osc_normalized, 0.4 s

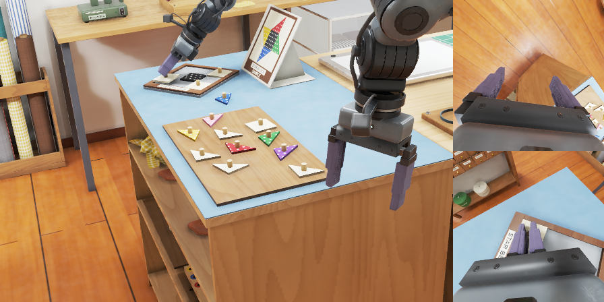R 444 -653 49, 64 -25 -73, -35 -94 2, 11. L 387 455 179, 13 -2 -99, 55 -83 9, 94. Base. Camera 815 1188 653, -26 -86 -43, -95 32 -7

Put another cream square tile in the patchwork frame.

[0.011, 0.002, -0.045, -0.001, -0.015, 0.000, 1.00, 0.000, 0.000, 0.000, 0.000, 0.000, 0.000, -1.00, 0.000, 0.000, 0.000]
